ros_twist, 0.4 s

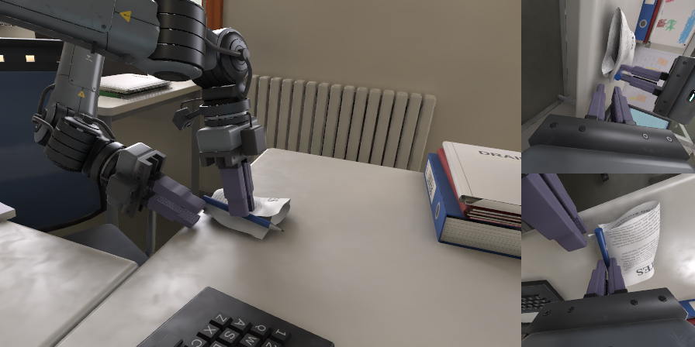R 497 -48 37, 23 -6 -97, 25 97 0, 9. L 427 -66 25, 93 -12 -34, 34 -5 94, 16. Base. Camera 599 -557 291, -14 92 -36, 98 18 7

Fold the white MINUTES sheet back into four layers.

right_twist: {linear: {x: 0.000, y: 0.000, z: 0.000}, angular: {x: 0.00, y: 0.00, z: 0.00}}
right_gripper: {position: 0.006}
left_twist: {linear: {x: -0.096, y: 0.004, z: 0.012}, angular: {x: 0.00, y: 0.00, z: 0.00}}
left_gripper: {position: 0.016}
cmd_vel: {linear: {x: 0.000, y: 0.000}, angular: {z: 0.000}}
